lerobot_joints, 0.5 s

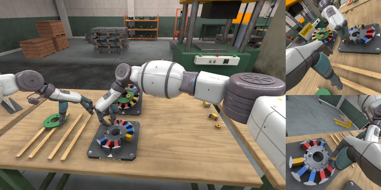R joints 118 10 -94 73 124 -67 -69, 705 207 65, 0 3 -100, -54 84 2, 0, tips 22 44 153, 26 72 155, 9 56 79. L joints 132 71 -111 101 109 -46 -29, 721 370 77, 1 -1 -100, -64 76 -1, 119, tips 21 14 152, 30 -128 154, 5 -130 154. Torso joints 397. Base. Head 4 32. Camera 238 6 519, 85 6 -53, 7 -100 0
{"right_j1.pos": 117.8, "right_j2.pos": 10.2, "right_j3.pos": -94.2, "right_j4.pos": 73.3, "right_j5.pos": 124.3, "right_j6.pos": -66.9, "right_j7.pos": -68.9, "right_grip.pos": 0, "right_thumb_x.pos": 22.1, "right_thumb_y.pos": 43.8, "right_thumb_z.pos": 152.9, "right_index_x.pos": 25.7, "right_index_y.pos": 71.9, "right_index_z.pos": 154.8, "right_middle_x.pos": 9.0, "right_middle_y.pos": 55.9, "right_middle_z.pos": 79.1, "left_j1.pos": 132.2, "left_j2.pos": 71.3, "left_j3.pos": -110.8, "left_j4.pos": 101.3, "left_j5.pos": 109.4, "left_j6.pos": -45.7, "left_j7.pos": -29.1, "left_grip.pos": 100, "left_thumb_x.pos": 21.1, "left_thumb_y.pos": 13.7, "left_thumb_z.pos": 151.8, "left_index_x.pos": 29.6, "left_index_y.pos": -128.1, "left_index_z.pos": 154.1, "left_middle_x.pos": 5.5, "left_middle_y.pos": -130.0, "left_middle_z.pos": 154.3, "t1.pos": 396.8, "forward.pos": 0.0, "left.pos": 0.0, "turn_left.pos": 0.0, "pan.pos": 3.9, "tilt.pos": 31.9}

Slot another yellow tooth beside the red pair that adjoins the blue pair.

{"right_j1.pos": 117.8, "right_j2.pos": 10.5, "right_j3.pos": -95.0, "right_j4.pos": 73.7, "right_j5.pos": 124.8, "right_j6.pos": -65.8, "right_j7.pos": -69.7, "right_grip.pos": 0, "right_thumb_x.pos": 28.7, "right_thumb_y.pos": 80.0, "right_thumb_z.pos": 136.8, "right_index_x.pos": 30.4, "right_index_y.pos": 37.8, "right_index_z.pos": 137.7, "right_middle_x.pos": 9.0, "right_middle_y.pos": 55.1, "right_middle_z.pos": 79.7, "left_j1.pos": 132.2, "left_j2.pos": 71.2, "left_j3.pos": -110.8, "left_j4.pos": 101.2, "left_j5.pos": 109.4, "left_j6.pos": -45.7, "left_j7.pos": -29.1, "left_grip.pos": 100, "left_thumb_x.pos": 21.1, "left_thumb_y.pos": 13.3, "left_thumb_z.pos": 152.1, "left_index_x.pos": 29.7, "left_index_y.pos": -130.1, "left_index_z.pos": 153.4, "left_middle_x.pos": 5.4, "left_middle_y.pos": -130.2, "left_middle_z.pos": 154.3, "t1.pos": 396.5, "forward.pos": 0.0, "left.pos": 0.1, "turn_left.pos": 0.0, "pan.pos": 3.9, "tilt.pos": 32.0}
